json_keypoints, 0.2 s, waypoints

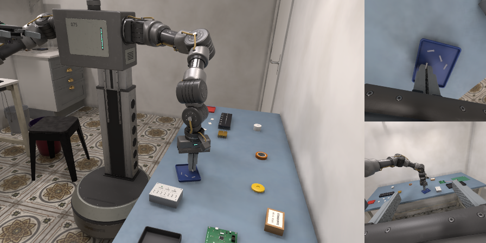R 435 -72 439, 16 98 -7, 98 -15 11, 110. L 489 608 23, 0 0 -100, 40 -92 0, 2. Camera 1260 738 549, -89 -20 -40, -24 97 4
{"right": {"points": [416.5, -189.8, 447.2, 371.5, -61.9, 432.0, 499.3, -81.4, 445.7]}, "left": {"points": [488.6, 608.2, 142.7, 493.0, 598.1, 22.7, 484.1, 618.6, 22.7]}}

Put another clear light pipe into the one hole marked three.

{"right": {"points": [416.3, -189.9, 447.2, 371.4, -61.9, 432.0, 499.2, -81.4, 445.7]}, "left": {"points": [488.6, 608.0, 138.5, 493.3, 596.5, 18.5, 483.9, 619.8, 18.5]}}
